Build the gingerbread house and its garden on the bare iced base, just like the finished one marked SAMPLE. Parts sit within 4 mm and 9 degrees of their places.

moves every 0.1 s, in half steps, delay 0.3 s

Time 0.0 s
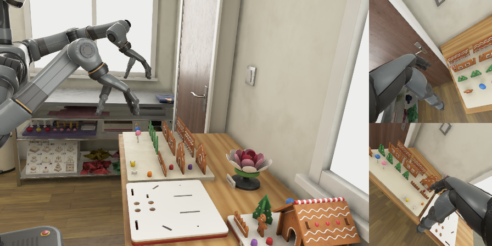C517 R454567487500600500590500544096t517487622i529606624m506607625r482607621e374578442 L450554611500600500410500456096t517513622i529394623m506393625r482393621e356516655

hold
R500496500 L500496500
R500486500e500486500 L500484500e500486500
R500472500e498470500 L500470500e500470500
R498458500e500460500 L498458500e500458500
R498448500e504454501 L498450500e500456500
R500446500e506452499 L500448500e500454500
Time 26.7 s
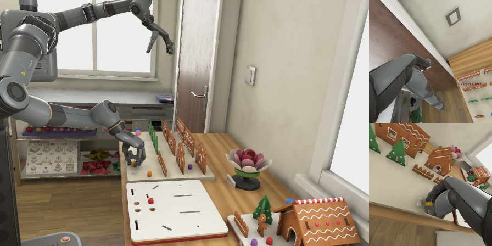C517 R467621505501600499600499498009t516533624i525559625m506558625r487540566e395549432 L476522615500600500412500452096t517513622i529394623m506393625r482393621e378484652

R500490500r500500497
R504478499r500500497
R523466495500504500500t501508498i500494499r500500497e517486494
R543460492500508500500r500501498e531488498
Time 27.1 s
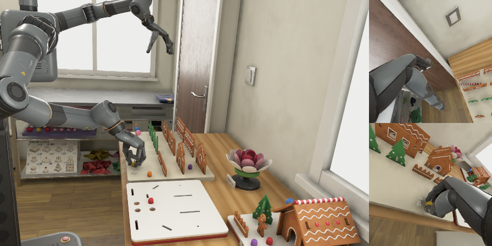C517 R467621505501600499600499498007t516535624i525558625m506558625r487540563e395549432 L476522615500600500412500452096t517513622i529394623m506393625r482393621e378484652

R570462487500510500500r500501498
R587468481500512500500
R596474475500514500500t501509498r500501499
R595480468500516500500r500501499
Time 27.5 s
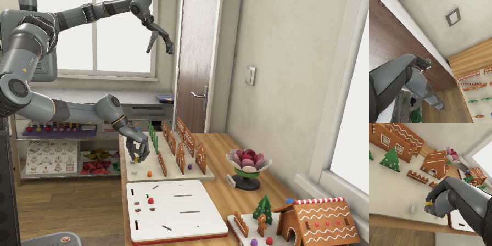C517 R470616504501600499600499496007t516534624i525558625m506558625r487540560e398547431 L475522615500600500412500452096t517513622i529394623m506393625r482393621e378484652

R590484458500516500500m500497499e543496512
R586488449500514500500t502509497r500501499e537490509
R577490438498514498500m500496498e526490503
R564494426498514498500i499493497r500500499e514488498
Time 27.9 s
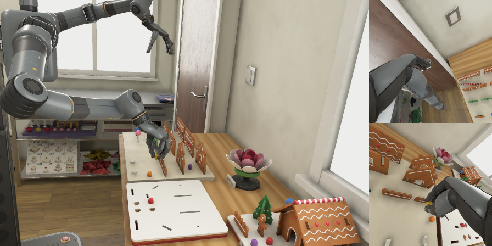C517 R489609499500600499599500486007t516534624i524558626m506558625r487542558e408548434 L476522615500600500412500452096t517513622i529394623m506393625r482393621e378484652

R544496413500516500500
R523498402500516500500
R499502399500514498500
R481506401500514498500
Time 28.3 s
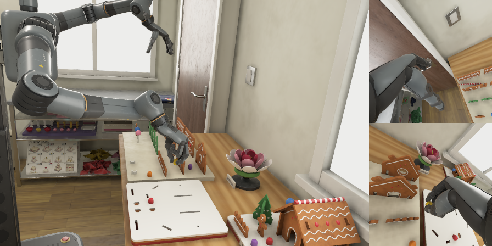C517 R509607485500600499596500474007t516535624i524558625m506558624r486543557e414545435 L476522616500600500412500452096t517513622i529394623m506393625r482393621e378485652

R469510403498516500500
R460512408498516500500e446480479
R453518413500514500500e442482480
R448524418500514500500e441490486
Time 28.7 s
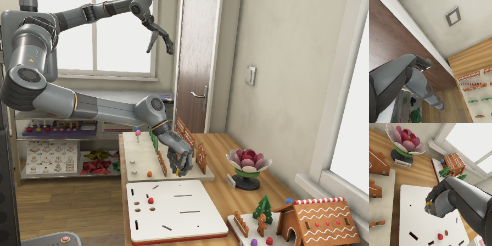C517 R509607463500600500593500463007t516534624i524558625m506558624r486543557e407541431 L476522615500600500412500452096t517513622i529394623m506393625r482393621e378484652

R451530431498512500500
R461534446498510500500
R476532469500506500500
R490526487
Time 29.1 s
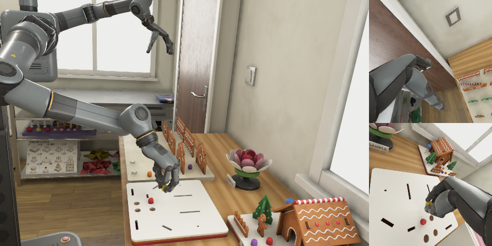C517 R499611443500600500588500453007t516534624i524558625m506558624r486543557e395538427 L476522615500600500412500452096t517513622i529394623m506393625r482393621e378484652

R496516497
hold
hold
hold
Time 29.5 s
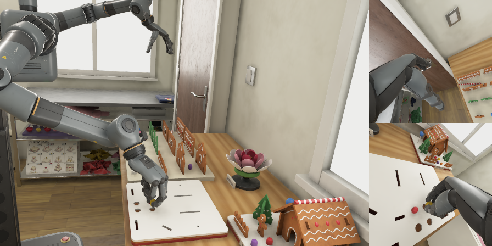C517 R493618435500600499586500449007t516534624i524558625m506558624r486543557e389540427 L475522615500600500412500452096t517513622i529394623m506393625r482393621e378484652

R500498500500502500500
hold
R500500500
hold
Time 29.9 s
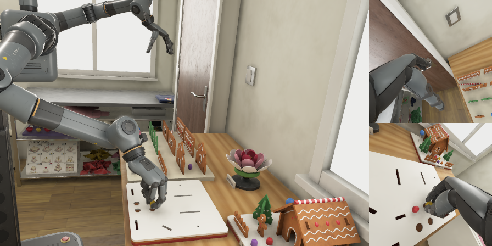C517 R493618435500600499586500449007t516534624i524558625m506558624r486543557e389540427 L475522615500600500412500452096t517513622i529394623m506393625r482393621e378484652

hold
R498504500
R498508500
R500508500
R500508500m500498499
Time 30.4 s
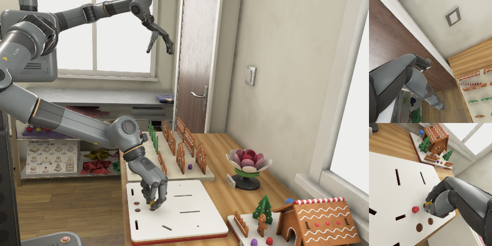C517 R493618435500600499585500448007t516534624i524558625m506558624r486543557e389541427 L476522615500600500412500452096t517513622i529394623m506393625r482393621e378484652

R500508500
R500508500
hold
R500500500
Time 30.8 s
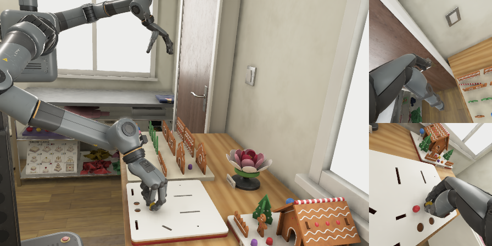C517 R493620435500600499585500448007t516534624i524558625m506558624r486543557e389542428 L476522615500600500412500452096t517513622i529394623m506393625r482393621e378484652

hold
hold
hold
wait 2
Rt501509498i500494498
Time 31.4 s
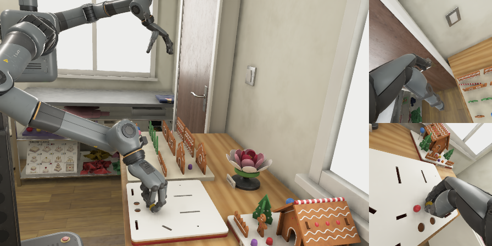C517 R493621435500600499585500448007t516534624i524558625m506558624r486543557e389542428 L475522615500600500412500452096t517513622i529394623m506393625r482393621e378484652

R500498500t500504499i500497499m500499500
Rt500499500i500501500m500501500
R500498500
R500496500t500499500i500502500m500502500
Rt500498500i500502500m500502500
R498498500t500497500i500503500m500504500
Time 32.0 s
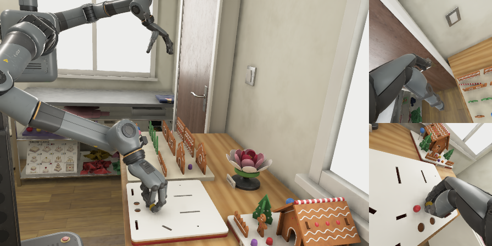C517 R493621435500600499585500448009t516533624i525559625m506559625r486543557e389542428 L476522615500600500412500452096t517513622i529394623m506393625r482393621e378484652

R498498500t501494500i501507500m500506500r500499504
Rr500499505
Rt501497500i500504500r500499505
Rr500499505
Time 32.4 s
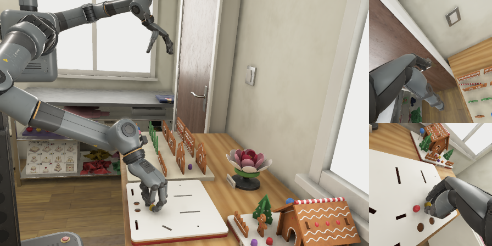C517 R493620435500600499585500448013t516531624i525561625m506561624r486543557e389542428 L476522615500600500412500452096t517513622i529394623m506393625r482393621e378484652

R500498500r500499505
R500490500
R499478504
R500466514498494500500
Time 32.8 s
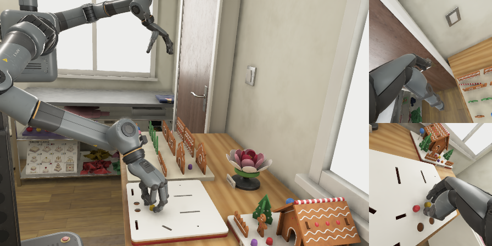C517 R493620435500600499585500448023t517527624i525567625m506566625r487541564e389542428 L476522615500600500412500452096t517513622i529394623m506393625r482393621e378484652

R502460531498488500500
R503462555500478500500
R504468577500470500500t500502500i500498500
R504476589500468500500m500499500e521482495
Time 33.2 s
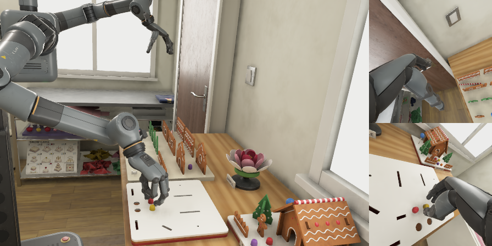C517 R493614437500600498587499450023t517527624i525567625m506566625r487540566e388540427 L476522615500600500412500452096t517513622i529394623m506393625r482393621e378484652

R506482594502468500500e529484496
R506488594502466500500e532490500
R504490593500466500500e536494503
R504492593500468500500e540496505
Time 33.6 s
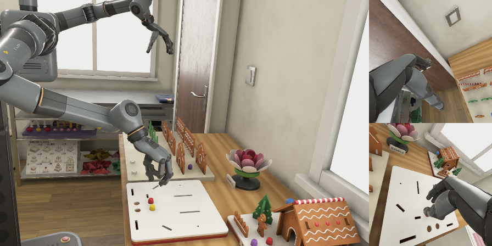C517 R494608454501600498595499470021t517528624i525565625m506566625r487540566e391536425 L475522615500600500412500452096t517513622i529394623m506393625r482393621e378484652

R504494593502468500500
R506498594502466500500
R506504592500466500500
R503512579500472500500
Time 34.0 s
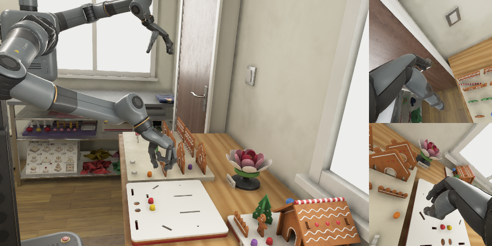C517 R496606475501600498600499495020t517529624i525565625m506565625r487540566e398534426 L475522615500600500412500452096t517513622i529394623m506393625r482393621e378484652

R503518565502478500500
R503520541502484500500
R500520518
R497514506500498500500
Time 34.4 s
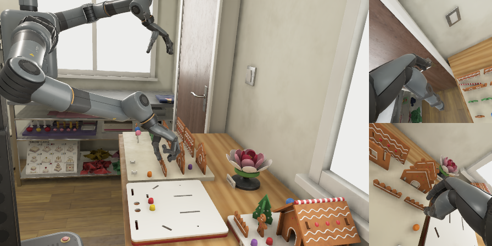C517 R497607492501600498599499516020t517529624i525565625m506565625r487540566e408536429 L476522616500600500412500452096t517513622i529394623m506393625r482393621e378484652

hold
hold
hold
hold
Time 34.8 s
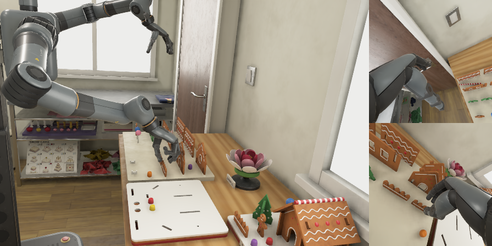C517 R497612498501600499597500523020t517529624i525565625m506565625r487540566e411540431 L476522615500600500412500452096t517513622i529394623m506393625r482393621e378484652

R500510500
R500522498502500500500t500503500i500496500m500497500
R500532498t500505500i499494500m500495500
R500536500t500505500i499493500m500495500
R500532500t500505500i499493500m500495500e499514506
R500520500t500505500i499493500m500495500
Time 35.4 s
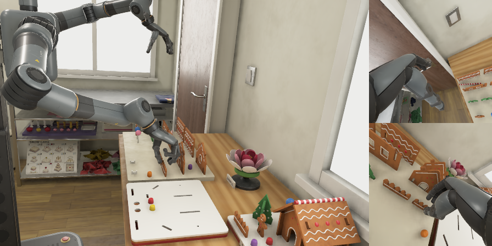C517 R497613498501600499597500523020t517529624i525565625m506565625r487540566e410541432 L476522615500600500412500452096t517513622i529394623m506393625r482393621e378484652

R500510500t500505500i499494499m500495500
Rt500501500i500497499m500495500
Rt500500499m500495500
Rt501506498i500496499m500499499
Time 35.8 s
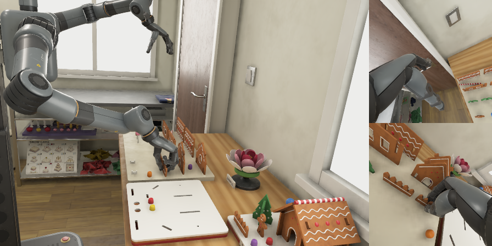C517 R497620498501600500597499523005t517535624i524556626m506558625r487540566e410545433 L476522615500600500412500452096t517513622i529394623m506393625r482393621e378484652

Rt501511497i500494498m500499498r500500498
Rt501515496i499493498m500497498r500500497
R498498500t501513496m500496498
R500490500i499492497r500500497
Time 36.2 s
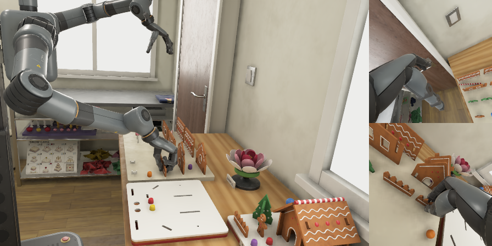C517 R497621498501600500597499523003t517534624i524554625m506554625r487540566e410545434 L475522615500600500412500452096t517513622i529394623m506393625r482393621e378484652

R500482498r500500497
R499472492
R496466481r500500497
R492468455500498498500
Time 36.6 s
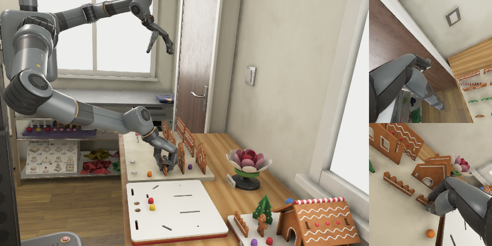C517 R497621498501600500597499523001t516537624i524554626m506555625r487540564e410544433 L475522615500600500412500452096t517513622i529394623m506393625r482393621e378484652

R489472428
R488478410r500501498
R489484404
R487490401
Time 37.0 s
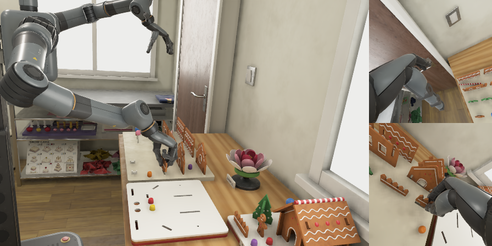C517 R497614493501600500597499524001t516537624i524554625m506555625r487541559e408537429 L476522616500600500412500452096t517513622i529394623m506393625r482393621e378484652

R487494401500502498500t502512496r500501499
R487496401
R487498399
R487500399
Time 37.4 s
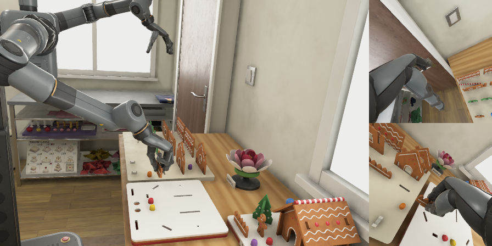C517 R494610472502600500597498524001t516537624i524554625m506555625r487541558e400523423 L476522615500600500412500452096t517513622i529394623m506393625r482393621e378484652

R485500401
R488500410e494462499
R491502420498500498500e480494497
R489504420e482498500
